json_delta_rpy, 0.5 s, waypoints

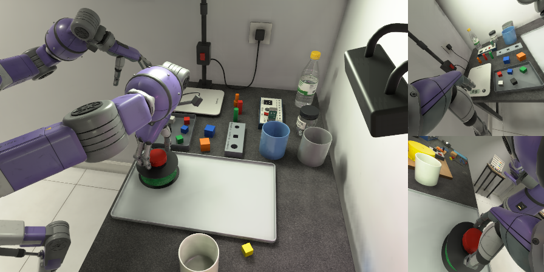R 525 -15 76, 0 1 -100, -86 -51 0, 67, tips 15 5 124, 24 88 126, 7 87 125, -10 40 66. L 527 299 151, 0 0 -100, -100 0 0, 96, tips 15 12 123, 21 -106 124, 4 -106 125, -13 -107 122. Base. Camera 444 -609 649, 27 71 -65, 94 -35 0

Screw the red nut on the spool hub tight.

{"right": {"position": {"x": 2.2, "y": -2.2, "z": 0.1}, "rotation": {"roll": -0.6, "pitch": -0.1, "yaw": 62.4}, "thumb": {"thumb_x": -0.1, "thumb_y": 0.1, "thumb_z": 0.0}, "index": {"index_x": 0.0, "index_y": 0.2, "index_z": 0.0}, "middle": {"middle_x": 0.0, "middle_y": 0.1, "middle_z": 0.0}, "ring": {"ring_x": 0.0, "ring_y": -0.2, "ring_z": -0.1}}, "left": {"position": {"x": -0.1, "y": 0.0, "z": 0.2}}, "base": {"forward": 0.2, "left": 0.1, "turn_left": 0.0}}
